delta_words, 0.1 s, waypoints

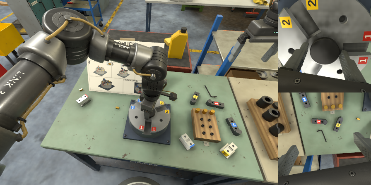R 388 302 395, 0 100 0, -100 0 -1, 110. L 49 552 327, 0 100 0, -39 0 -92, 63. Base. Camera 651, 0 78 62, 100 0 0

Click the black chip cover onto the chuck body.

R up 1 L up 8 tipaway 0 B500500500
